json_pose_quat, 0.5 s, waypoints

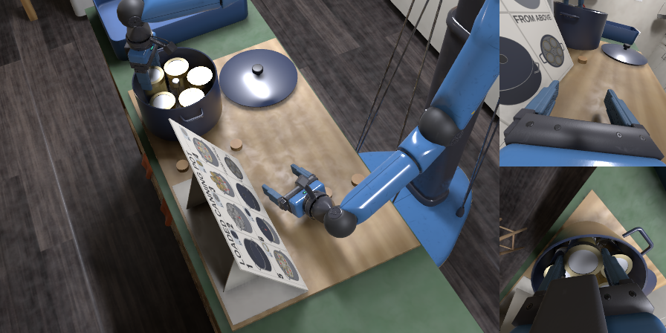R 708 -363 146, 0 -1 -100, -66 -75 1, 68. L 546 68 50, 15 -94 -32, -99 -16 0, 86. Base. Camera 941 781 1288, -23 -53 -82, -87 48 -6
{"right": {"position": [0.708, -0.363, 0.146], "rotation": [0.006, 0.937, -0.350, 0.002], "gripper": 0.068}, "left": {"position": [0.546, 0.068, 0.050], "rotation": [0.378, 0.619, -0.525, 0.446], "gripper": 0.086}, "base": [0.000, 0.000, 0.000]}

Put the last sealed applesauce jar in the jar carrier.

{"right": {"position": [0.707, -0.363, 0.138], "rotation": [0.002, 0.937, -0.350, 0.002], "gripper": 0.058}, "left": {"position": [0.545, 0.068, 0.050], "rotation": [0.376, 0.622, -0.523, 0.445]}, "base": [0.000, -0.001, 0.000]}
